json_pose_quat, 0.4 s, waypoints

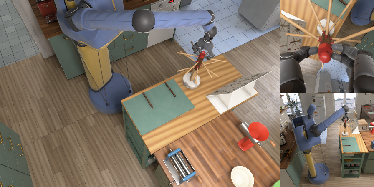R 847 199 1241, -2 15 -99, -100 5 3, 35, tips 0 -36 162, 15 21 159, -15 22 159. Base. Camera 1076 -909 2419, -28 42 -86, 80 60 3
{"arm": {"position": [0.847, 0.199, 1.241], "rotation": [0.046, -0.688, 0.722, 0.062], "gripper": 0.035, "thumb": [0.000, -0.036, 0.162], "index": [0.015, 0.021, 0.159], "middle": [-0.015, 0.022, 0.159]}, "base": [0.000, 0.000, 0.000]}

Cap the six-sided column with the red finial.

{"arm": {"position": [0.847, 0.200, 1.240], "gripper": 0.055, "thumb": [0.000, -0.042, 0.170], "index": [0.015, 0.036, 0.163], "middle": [-0.015, 0.036, 0.163]}}
